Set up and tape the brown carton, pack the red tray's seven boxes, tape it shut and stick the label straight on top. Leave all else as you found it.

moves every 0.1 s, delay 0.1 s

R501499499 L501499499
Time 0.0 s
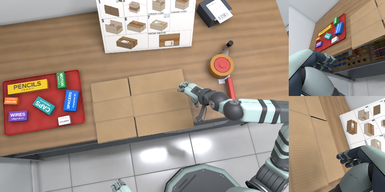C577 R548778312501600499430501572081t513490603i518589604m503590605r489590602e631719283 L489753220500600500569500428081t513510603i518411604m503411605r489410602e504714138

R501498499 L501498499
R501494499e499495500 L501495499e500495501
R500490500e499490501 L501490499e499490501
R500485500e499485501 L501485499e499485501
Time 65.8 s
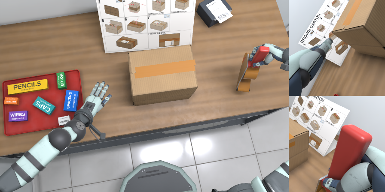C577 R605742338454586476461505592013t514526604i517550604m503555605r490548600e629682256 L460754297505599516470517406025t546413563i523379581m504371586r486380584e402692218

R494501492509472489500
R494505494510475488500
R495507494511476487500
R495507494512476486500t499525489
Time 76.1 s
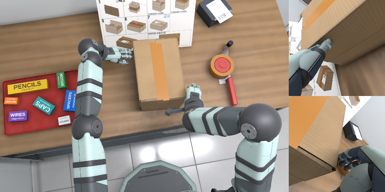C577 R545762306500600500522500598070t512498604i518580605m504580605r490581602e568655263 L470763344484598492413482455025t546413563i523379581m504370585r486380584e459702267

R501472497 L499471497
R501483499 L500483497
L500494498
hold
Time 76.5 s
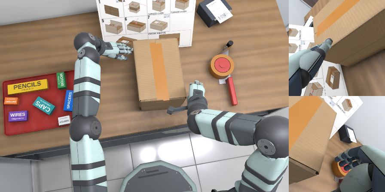C577 R546751306500600500522500598070t512498604i518580605m504580605r490581602e573648256 L469752343484598492413482455025t546413563i523379581m504371586r486380584e459697266

hold
hold
L501499496
L500499495
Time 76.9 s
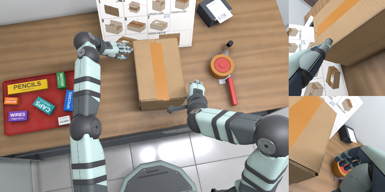C577 R545752306500600500522500598070t512498604i518580605m504580605r490581602e573649256 L469752344484598492413482455025t546413563i523379581m504371586r486380584e459697266

R501500498 L500499494
hold
R500500498
hold
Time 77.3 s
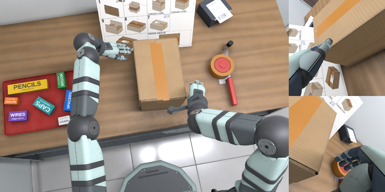C577 R546752306500600500522500598070t512498604i518580605m504580605r490581602e573649256 L469752343484598492413482454025t546413563i523379581m504371586r486380584e458695266

hold
R499499510500496500500 L505501486500494499500
R497499521500491500500 L512501473499490499500
R496499525500489500500 L515498468500489500500
R496499527500488500500 L517499465500487501500e466486484
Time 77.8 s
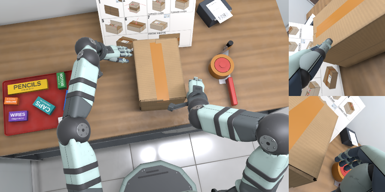C577 R545752310500600500516500599070t512498604i518580605m504580605r490581602e575650258 L471753338485598490416483448025t546413563i523379581m504371586r486380584e451688262

R495499534500485500500 L521499459500484500500
R494499540500482500500 L524499454500482500500
R495500544500481500500 L526499450500481500500
R495499547501480500500 L528499447499479500500
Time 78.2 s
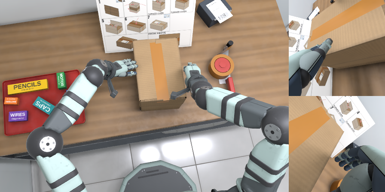C577 R542752325501600499494501600070t512498604i518580605m504580605r490581602e580655263 L480752321488598488431482430025t546413563i523379581m504371586r486380584e435682253

R494499548501479501500 L529500446499478500500
R494499548500479501500 L530500446500478500500
R494499548500479500500 L530499446500479500500e512488501
R493499547501480500500 L529499446499479500500
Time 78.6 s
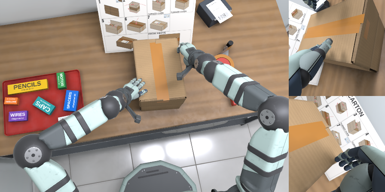C577 R540752343500600499468501595070t512498604i518580605m504580605r490581602e582665272 L490752302491598485453482414025t546413563i523379581m504371586r486380584e432677249

R493499543501482500500 L526499451499480499500
R495499538501484501500 L523499456500482499500
R496503529501487501500 L518504465500486500500
R498514514501493500500 L510516481499492500500
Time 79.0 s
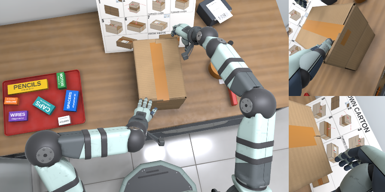C577 R537752365501600499440501580070t512498604i518580605m504580605r490581602e576680281 L503752278497598483483483403025t546413563i523379581m504371586r486380584e443669250

R498524502 L503526494e510517515
R498529499 L499530500e504523516
R497525497 L498526502500500500500e503520513
R494513492 L498514504
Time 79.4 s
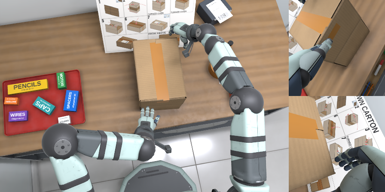C577 R536760369501600499435501576070t512498604i518580605m504580605r490581602e574690285 L506760274498598482490482402025t546413563i523379581m504371586r486380584e450673255

R497502488500502500500 L492503506501503500500
R506497485500508500500 L476499508500508500500
R513498482500513500500 L462499510500513500500
R515499481500514500500 L458500513500515500500
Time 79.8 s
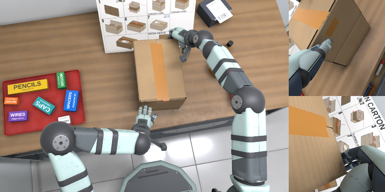C577 R536765365500600499439501579070t512498604i518581605m504580605r490581602e575687284 L501765277497598482485482403025t546413563i523379581m504371586r486380584e444677255

R515499480500514500500 L458500516500515500500m499502502e448519474
R515499480500514500500e513485492 L462500519500515500500e457520475
R514499479500514500500e512487493 L465500521500515500500m499501500
R513499477500514500500 L467500524500515500500m500497496
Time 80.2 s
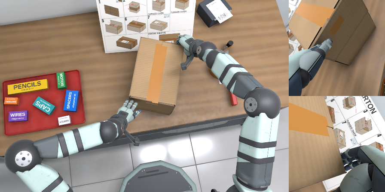C577 R543765357500600500457500590070t512498604i518581605m504580605r490581602e581678280 L483765284494598483464482409024t546413563i523379581m504373589r486380584e422684244

R512499476500514500500 L469500526500515500500m500498497
R510500476500514500500 L471500528500515500500m500497496
R507500475500514500500 L474499530500516500500
R506500474500514499500 L478499532500516500500
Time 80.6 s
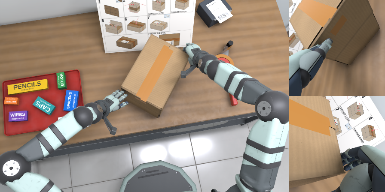C577 R547765349500600500474500597070t512498604i518581605m504580605r490581602e585672276 L471765294491598485447482417024t546413563i523379581m503373587r486380584e415688239

R505500473500514499500 L481499533501515500500
R503500472499514500500 L484499534501515500500m501499499
R501500471499514500500 L487499535501515500500
R499500471500514500500 L490499537500515501500
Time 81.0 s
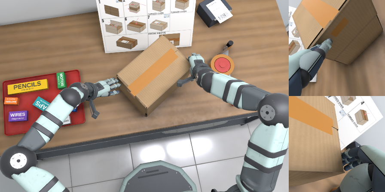C577 R550765337500600500498500600071t512498604i517581605m504580605r490581602e584667273 L461765311488598488427482434024t546413563i523379581m503372586r486380584e419689244

R497500471500513500500i501499500 L493500537500515501500
R495500471500514500500 L496500537500515500500
R496500474500512500500 L498499530501512500500m502498498
R502499482 L496498515501507500500
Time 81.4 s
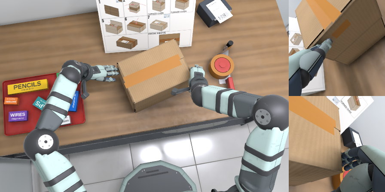C577 R549765326500600500516500599070t512498604i517581605m504580605r490581602e578663271 L457765325485598490416482449024t546413563i523379581m503373587r486380584e434691256

R506494489 L494493502
R506483493 L496482497m500498499
R503473496 L498473497m499500500e506491500
R502469497 L499469498e508489500
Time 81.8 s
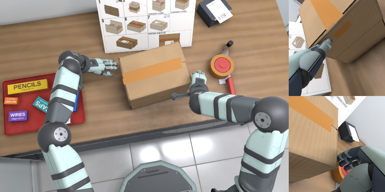C577 R550762320500600500524500597070t512498604i518580605m504580605r490581602e578660268 L455762331485598492411483457025t546413563i523379581m505370585r486380584e439692259

R501474498 L500474498m499501501e508492501
R501486499 L500485499e506497502
hold
L500500499
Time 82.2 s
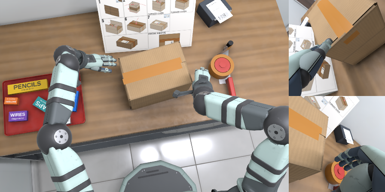C577 R551752319500600500524500597070t512498604i518580605m504580605r490581602e581654263 L454752331484598492412482457025t546413563i523379581m504371585r486380584e441687258

hold
hold
hold
L501499498
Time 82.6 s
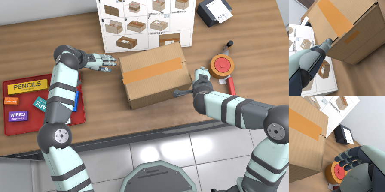C577 R551752319500600500524500597070t512498604i518580605m504580605r490581602e581654263 L454752332484598492412482457025t546413563i523379581m504371585r486380584e441687258

L501500499
hold
hold
hold
